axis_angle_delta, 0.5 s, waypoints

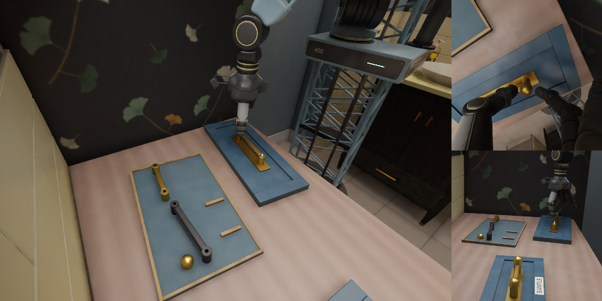R 573 -61 76, 0 0 -100, -74 -67 0, 33, tips 0 -30 176, 30 123 158, 0 27 178, -30 124 157. Base. Camera 1058 355 461, -56 -55 -61, -73 68 5

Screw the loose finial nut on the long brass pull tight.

position: 0.1 -0.1 -0.3; rotation: -0.01 0.01 -1.00 0.5; gripper: 0.8; thumb: 0.0 1.0 -0.2; index: 0.0 0.2 -0.2; middle: 0.0 -1.3 -0.3; ring: 0.0 0.0 0.0
base: 0.0 0.0 0.0
